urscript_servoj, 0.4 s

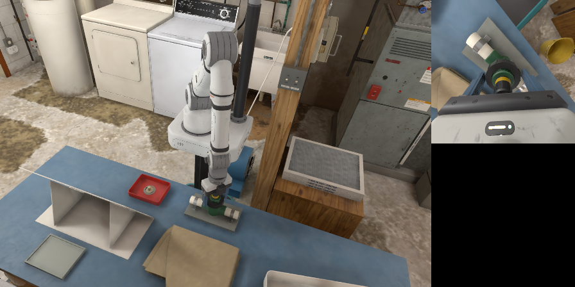R joints -34 34 137 1 9 163, 354 198 92, 0 1 -100, -77 64 0, 82. Torso joints 611. Base. Camera 1064 395 1013, -73 -22 -65, -35 94 7
servoj([-0.5903, 0.5868, 2.3846, 0.0144, 0.1638, 2.8372])
rq_move(65)
set_torso([0.611])
set_base([0.000, 0.000, 0.0000])

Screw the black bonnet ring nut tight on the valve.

servoj([-0.5930, 0.5848, 2.3854, -0.0127, 0.1634, 2.1895])
set_base([0.000, 0.000, -0.0004])
